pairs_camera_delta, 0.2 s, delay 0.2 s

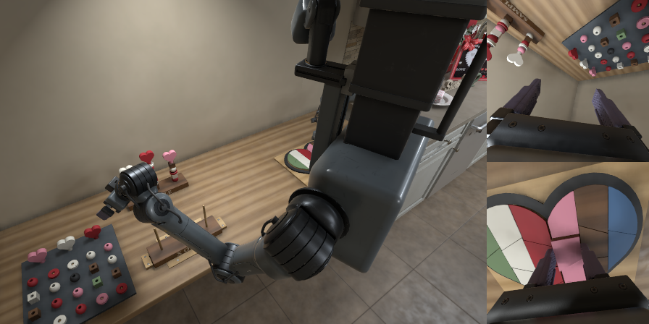R 383 -56 1398, 1 77 63, 84 -35 41, 46. L -380 115 816, -61 35 71, -35 69 -64, 94. Base. Camera 903, -1 -77 -64

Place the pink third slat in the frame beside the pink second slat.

R: position x=+0 y=+4 z=+4 rotation rx=+0.1 ry=+0.0 rz=+0.1 grip=-8 | L: position x=+0 y=+0 z=+0
